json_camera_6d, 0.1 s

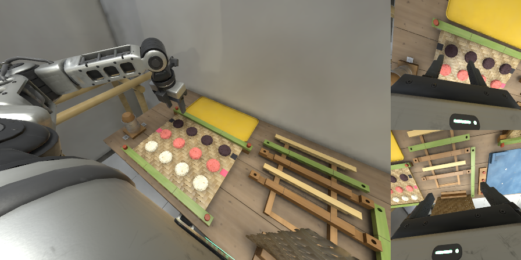R 404 25 146, 0 66 75, 85 39 -34, 110. L -75 -89 509, 14 47 87, 86 38 -34, 56. Base. Head 31 49. Camera 1223, 0 -66 -75
{"right": {"position": [0.404, 0.025, 0.146], "rotation": [0.520, -0.640, 0.565, 0.854, 0.390, -0.345], "gripper": 0.110}, "left": {"position": [-0.075, -0.089, 0.509], "rotation": [0.495, -0.793, 0.355, 0.858, 0.383, -0.341], "gripper": 0.056}, "base": [0.000, 0.000, 0.000], "head": [0.546, 0.847]}

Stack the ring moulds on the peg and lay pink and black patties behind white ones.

{"right": {"position": [0.404, 0.025, 0.146], "rotation": [0.520, -0.640, 0.565, 0.854, 0.390, -0.344], "gripper": 0.110}, "left": {"position": [-0.069, -0.096, 0.471], "rotation": [0.518, -0.702, 0.490, 0.854, 0.390, -0.344], "gripper": 0.096}, "base": [0.000, 0.000, 0.000], "head": [0.544, 0.846]}
